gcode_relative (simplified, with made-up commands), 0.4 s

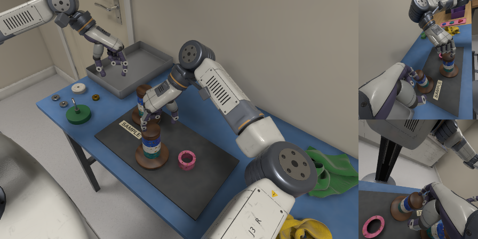R 437 79 169, -1 0 -100, -86 50 0, 50, tips 15 3 124, 16 92 125, 6 43 74, -10 40 66, -21 39 59. L 459 294 233, -17 -17 -97, -71 70 0, 30, tips 15 -16 124, 15 -78 125, 6 -44 74, -10 -40 66, -21 -39 59. Camera 119 -219 675, 54 39 -74, 63 -78 5

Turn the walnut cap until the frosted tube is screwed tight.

T1 G91 G1 X-9.9 Y5.9 Z7.7 A0.2 B-0.1 C-0.2 S49.1
T2 G91 G1 X0.0 Y0.0 Z0.0 A0.0 B0.0 C0.0 S30.0
